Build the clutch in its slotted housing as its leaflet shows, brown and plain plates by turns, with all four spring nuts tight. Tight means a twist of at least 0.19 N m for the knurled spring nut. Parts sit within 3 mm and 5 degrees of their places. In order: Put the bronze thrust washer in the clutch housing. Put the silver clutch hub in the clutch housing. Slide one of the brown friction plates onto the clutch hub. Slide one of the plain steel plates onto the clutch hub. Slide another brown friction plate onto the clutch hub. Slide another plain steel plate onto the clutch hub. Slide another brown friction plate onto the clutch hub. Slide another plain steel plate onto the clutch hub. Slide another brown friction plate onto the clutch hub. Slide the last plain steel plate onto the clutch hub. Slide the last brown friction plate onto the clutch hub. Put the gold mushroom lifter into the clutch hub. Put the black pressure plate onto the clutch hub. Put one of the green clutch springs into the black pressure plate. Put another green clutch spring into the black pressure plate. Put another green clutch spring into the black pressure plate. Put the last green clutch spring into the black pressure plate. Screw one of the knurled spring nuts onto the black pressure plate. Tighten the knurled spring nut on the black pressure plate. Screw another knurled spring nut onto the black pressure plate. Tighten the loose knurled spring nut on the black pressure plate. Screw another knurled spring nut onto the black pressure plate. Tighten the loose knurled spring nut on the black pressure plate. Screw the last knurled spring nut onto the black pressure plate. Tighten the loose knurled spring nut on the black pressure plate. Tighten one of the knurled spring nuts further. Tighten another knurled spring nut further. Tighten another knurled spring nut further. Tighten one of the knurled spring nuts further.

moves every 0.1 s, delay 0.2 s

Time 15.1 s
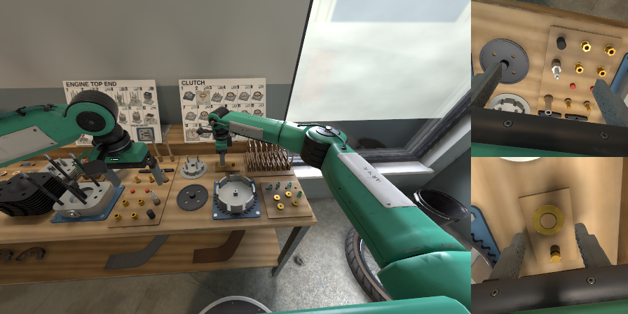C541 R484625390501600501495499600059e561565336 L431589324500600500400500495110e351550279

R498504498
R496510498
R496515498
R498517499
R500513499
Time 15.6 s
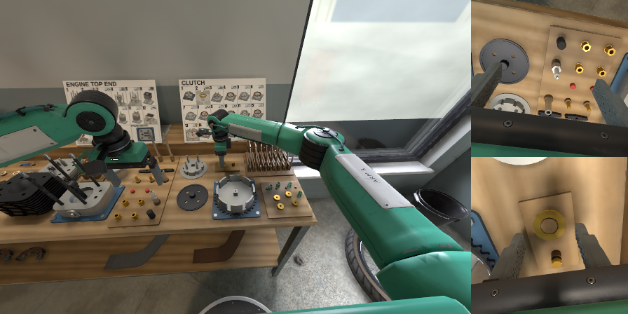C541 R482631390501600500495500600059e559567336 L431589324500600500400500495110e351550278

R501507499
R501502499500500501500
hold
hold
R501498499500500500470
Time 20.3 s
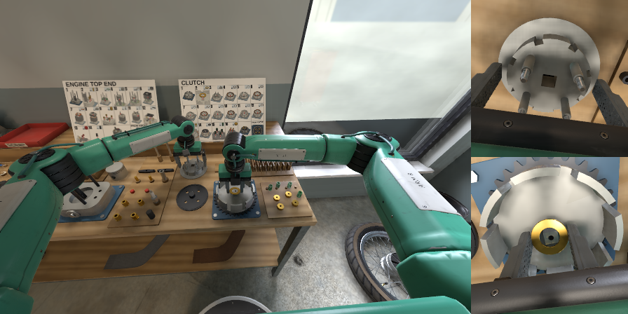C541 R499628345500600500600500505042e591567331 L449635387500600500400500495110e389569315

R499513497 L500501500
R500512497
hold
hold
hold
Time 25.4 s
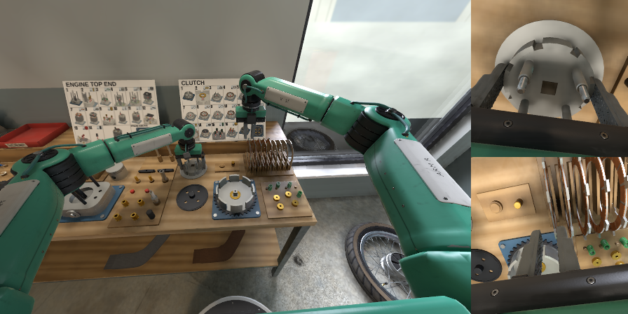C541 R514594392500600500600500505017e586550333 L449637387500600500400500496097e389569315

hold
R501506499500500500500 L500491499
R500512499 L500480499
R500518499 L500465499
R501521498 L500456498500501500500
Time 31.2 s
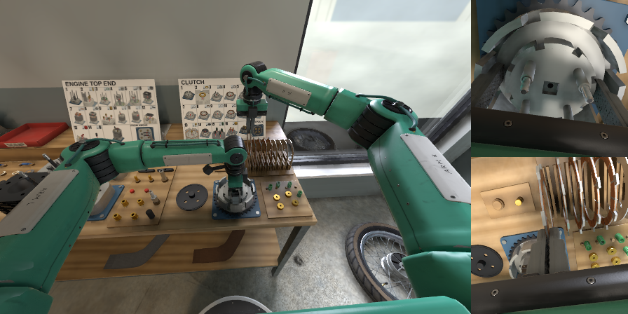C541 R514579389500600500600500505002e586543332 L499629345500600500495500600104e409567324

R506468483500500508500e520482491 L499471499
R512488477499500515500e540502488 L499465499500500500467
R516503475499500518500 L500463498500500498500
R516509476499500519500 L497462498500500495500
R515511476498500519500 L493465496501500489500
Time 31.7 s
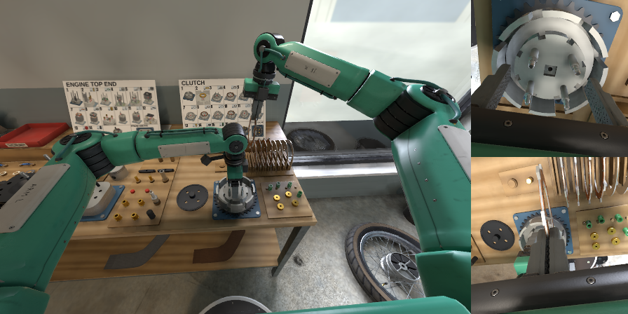C541 R518569380482598500598518505002e601539326 L499615345501600500495500600071e407560324

R514510475498500518500 L490468495501500484500
R513510475499500518500 L490472495501500483500
R514510475499499519500e522517487 L493474497501500483500e469506485
R516510476499499519500e519510486 L501476501500500482500e477508488
R516509476500500519500 L509476506500501482500
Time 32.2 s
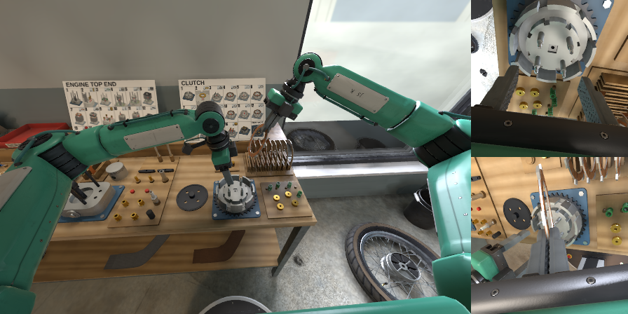C541 R526574368450586497586550504002e625553314 L495598343528596502495499600071e391559318

R514508479500501517500e530531470 L519477512501500482500
R511506484499501513500 L527477517501500482500
R504503492 L532477522501500482500
R500500497 L534477523501500483500
R499499498500499500500 L529481519501500486500e518508508
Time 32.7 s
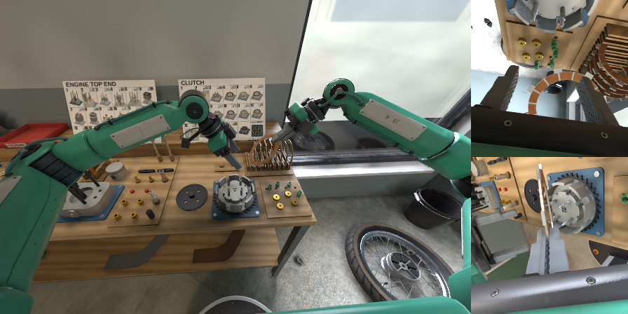C541 R532578359430571497571571503002e638563300 L507585351558581503495500600071e391566317

L522485514501500489500
L512491507501500493500
hold
hold
hold
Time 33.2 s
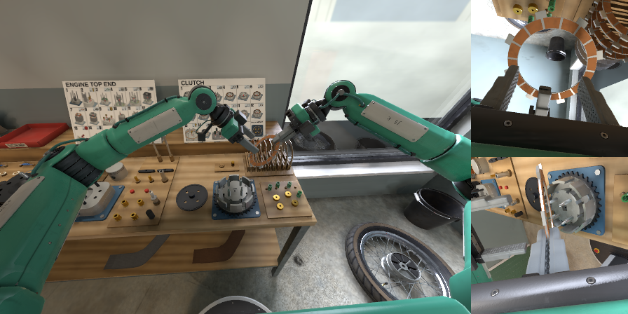C541 R532578359429571496571571504002e638563300 L517579358571571503495500600071e397569320

R499499499 L499499498
hold
R498499499
L498499498
hold
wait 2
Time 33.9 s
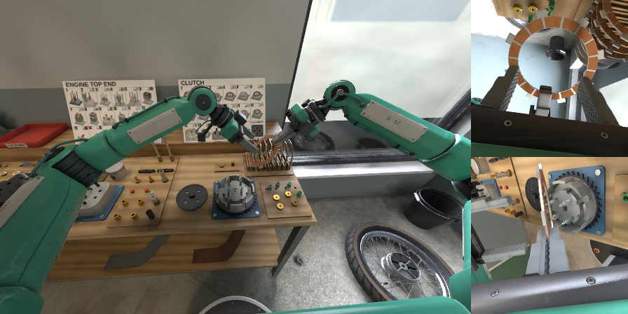C541 R532578359430571496571571504002e638563300 L517579358571571503495500600071e397569320

L503503500
L507507501
L512511502
L515513502
L514513501499500500500
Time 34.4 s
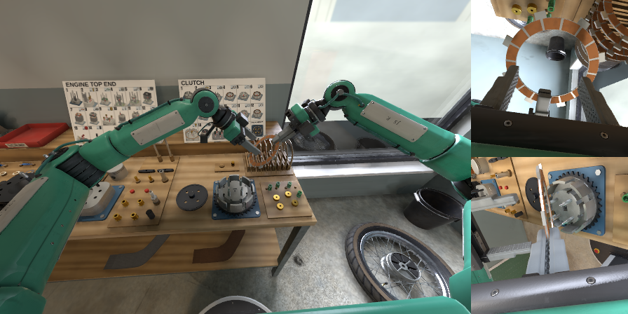C541 R532578359430571496571571504002e638563300 L520582358571571503495500600071e399571320

L512511501
L508508500
L504504499500500500515
L502501498
hold
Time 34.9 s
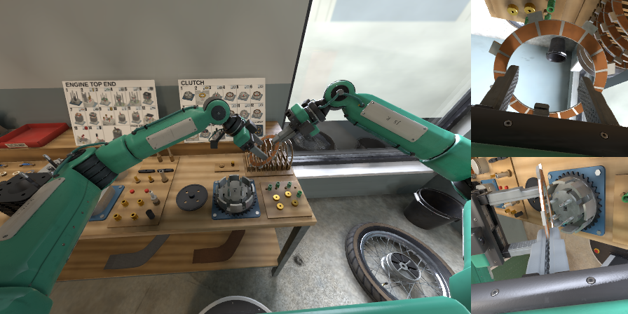C541 R532578359430571496571571504002e638563300 L526588359570571502495501600081e404573322

hold
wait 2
R498499499501501501515
hold
L500499498
hold
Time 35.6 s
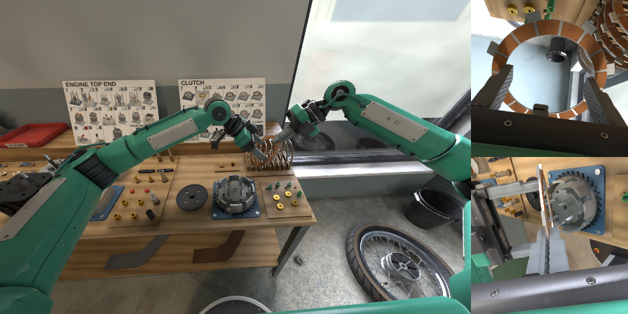C541 R532578358429571496570571504017e638563300 L526588359571571502496501600084e405573322

R503495500 L496501499501500500512
R509489500 L491506498501500501500
R512490505500500496500 L486511495500500505500
R513499514500500489500 L482515491499500512500
R510509523500500484500 L480517488499500517500e498480502
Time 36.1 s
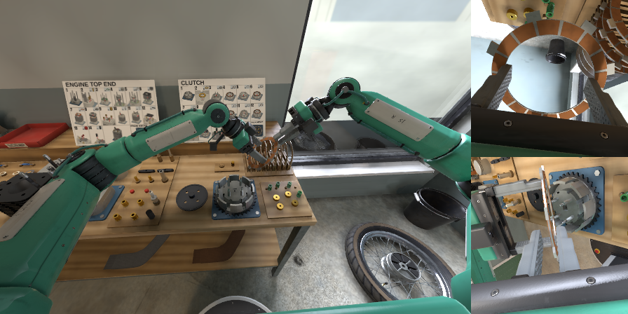C541 R536575360431572497572569504017e639562299 L523591358568573503496500600087e402574321

R506516527501500482500 L479517488499499519500e501478503
R504519527501500481500 L479516487499499519500
R504519528501500481500 L479515486499500519500
R504519528502500481500 L479516486499500519500
R504519528502500480500 L479515487499499519500
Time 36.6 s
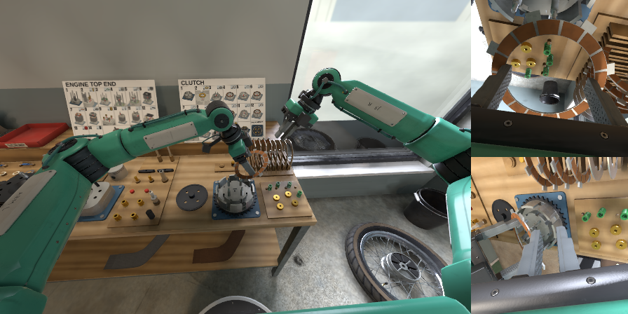C541 R540584374457590497590543504017e628557311 L512601352540592502495500600087e403564322

R505518528501500480500 L479516487499499519500
R505518528501500480500 L479517487499500519500
R504516525502500482500 L482522488499500516500
R503513520502500485500 L487528491499499512500e509501503
R502508513501500490500 L493529494499499507500
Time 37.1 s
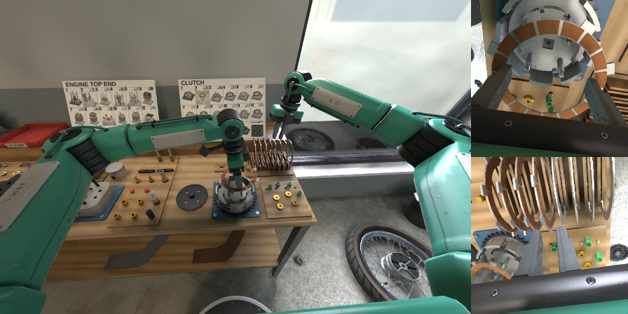C541 R543594390491600499599509505017e612552322 L501611346507600500494500600087e407559324

R500503506 L497524498
L499516499
hold
R500499498 L499501499
L499499499
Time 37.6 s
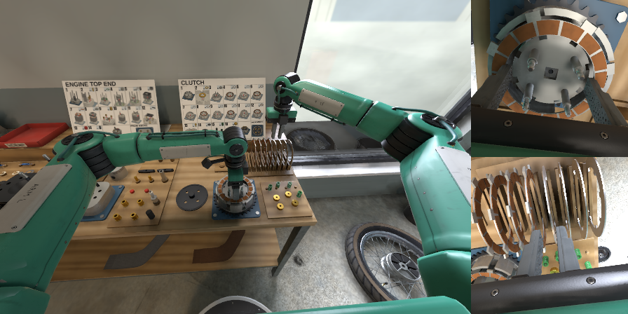C541 R543596394500600500600500505017e607551325 L499622344500600500493500600087e408562324

hold
hold
hold
L500499500
hold
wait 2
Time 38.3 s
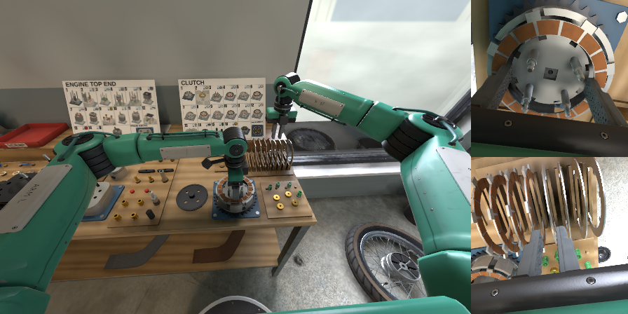C541 R544596394500600500600500505017e607551325 L499622345500600500493500600087e409562324

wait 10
R499505499 L499502499500501500500
R499511499 L499504500
R500518499 L499506500
R500522499 L500505499
R499520498
R499513499 L500500499
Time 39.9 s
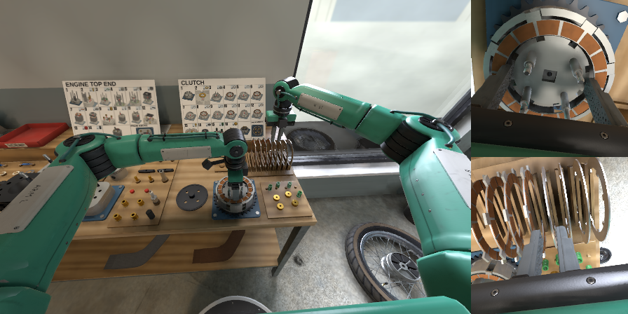C541 R544603394500600500600500505017e608555325 L499625345500600499494501600087e409564324

R500507499
hold
hold
hold
hold
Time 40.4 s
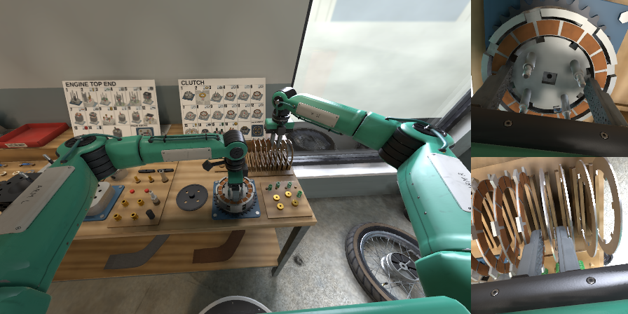C541 R544608394500600500600500505017e608557325 L499625345500600499494501600087e409564324

hold
R499498499
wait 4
R500499498500500499483 L500499499500500500490
L500499499500500500490
L499499499500500500495
hold
R498495499 L499497499
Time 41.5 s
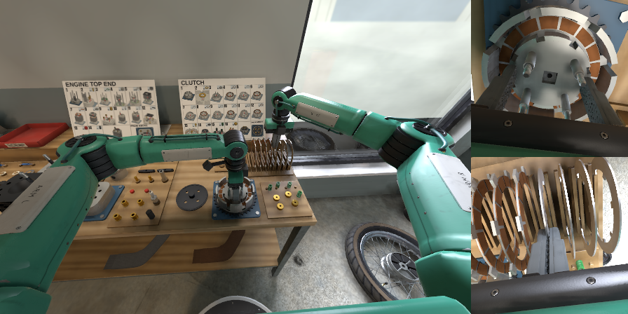C541 R544608394500600500600500505001e607556325 L499625345500600499494501600072e409564324

R498487499 L499492498
R499475498 L499484498
R499463495 L498476498
R499454494 L497470498501500498500
R499449492e498476498 L495468497501500493500
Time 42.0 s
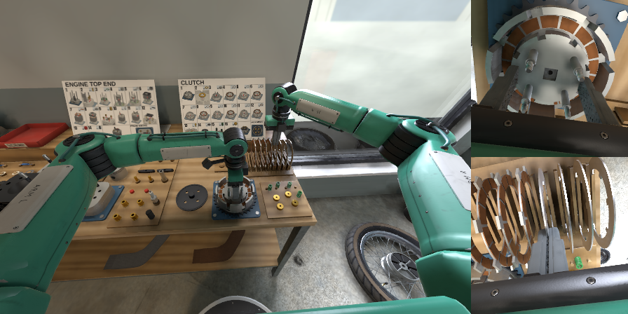C541 R544601393501600500600499505001e607552324 L499621345500600499494501600072e408561324

R499447491500500501500e497474498 L492469496501501490500
R499446490 L490472495501501488500
R497454487500500504500 L491475496501500486500e470500487
R494473481500500510500 L493476497500500485500
R492492476499500515500 L497476499500500486500
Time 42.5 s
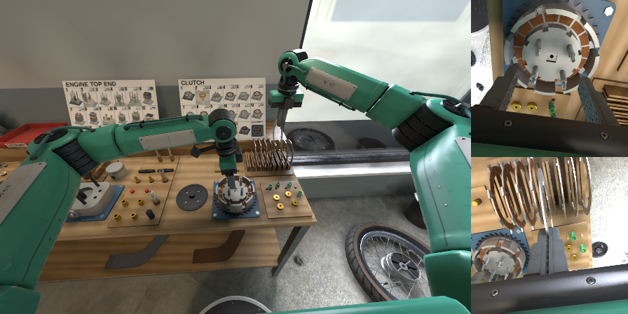C541 R544574389499600500600501505001e608540323 L496605343516599501495500600072e396558319

R491504474499500518500 L502478501501500486500
R491508474499500519500 L508479505501500486500
R490509475499500519500 L513479509501501486500
R490509475499500519500 L519480513501501486500
R490509474498500519500 L526481517501500486500
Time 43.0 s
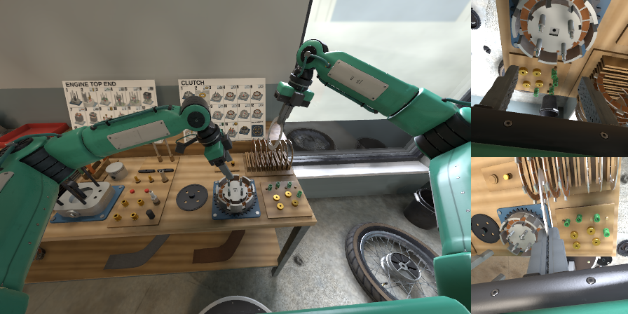C541 R539572377469595499595531505001e622549315 L497593345542591502495500600072e388561315

R491508475498500519500 L530482519501500486500
R491508475499500519500 L531482520501500485500
R491507476499500517500 L528483518501500486500e516509507
R492505480499500514500 L521486513501500490500
R494503485500500510500 L513490508501500493500
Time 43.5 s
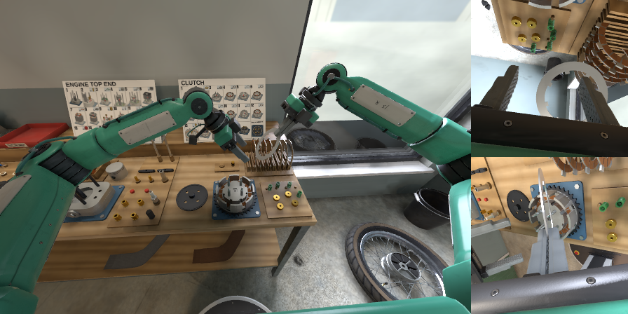C541 R533577362436577497577564504001e635561304 L514582356566575503495500600072e395567319

R497501492500500505500 L505496503
hold
hold
L499499499
hold
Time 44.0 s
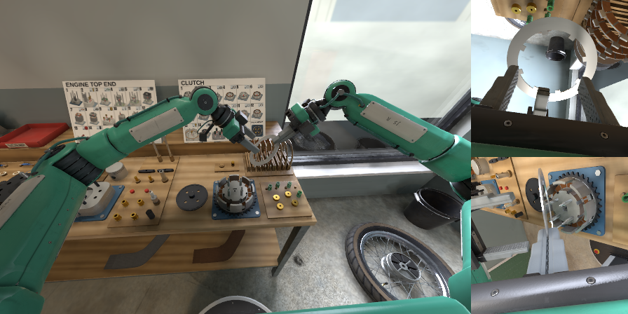C541 R532578359430571497571570504001e638564300 L518580359571571503495500600072e397568320

hold
L504503499
L509508501
L514513502500500499500
L517516502
L514514501
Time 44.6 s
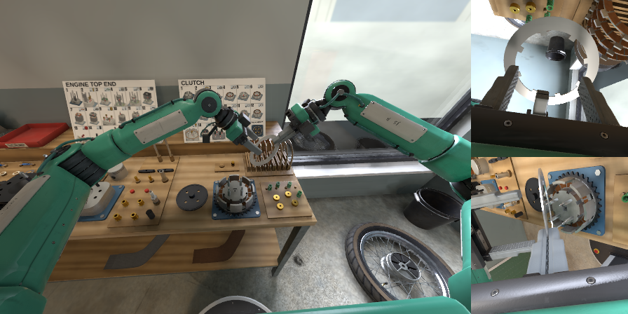C541 R532578359430571496571570504001e638564300 L522583360571570503495500600072e401570321

L509508500500500500511
L504504499
hold
hold
R498498499500500501500
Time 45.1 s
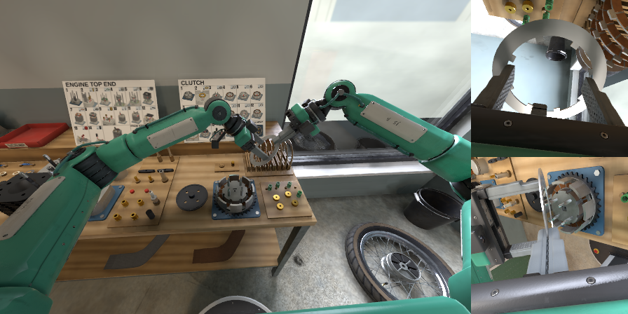C541 R532578359430571496571570504001e638564300 L526588360571570503495500600080e404572322

hold
hold
R498498498500500500516
hold
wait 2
R502497499 L497500499500500500515
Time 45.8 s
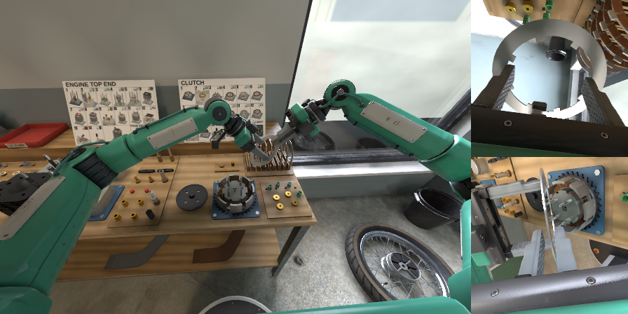C541 R532578358430571496571570503017e638564300 L526588360571570503495500600080e404572322

R508491500 L492505498
R509489504501500498500 L487510495500500504500
R503496513501500491500 L483514491500500511500
R495506521501500485500 L480516489499500516500
R488514525501500482500 L478517488499500519500e499478502
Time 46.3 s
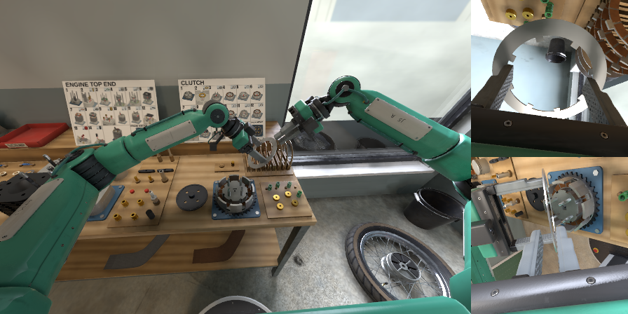C541 R535575360432573497573568504017e636562302 L523592359568574503495500600084e402572321

R485517527501500481500 L479516487499499519500e503479503
R484517527501501481500 L480515486499499519500e505482503
R484518526501501481500 L480515486499500519500
R484518526501500480500 L479514486499500519500
R484517527502500480500 L478515486499500519500
